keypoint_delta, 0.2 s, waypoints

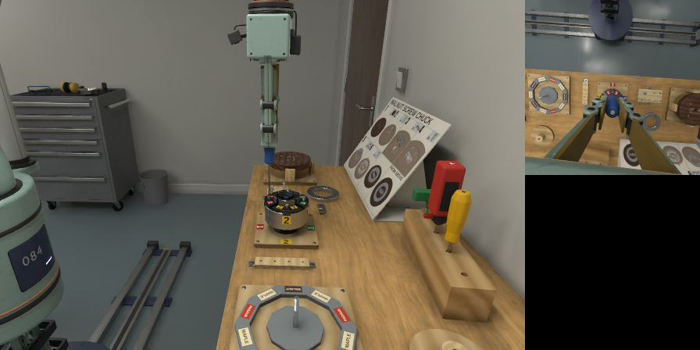R 16 191 713, 0 100 0, 12 0 99, 25. Camera 432, 0 38 93, 100 0 0

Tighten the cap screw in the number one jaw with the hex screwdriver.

R500502500503499525497499475
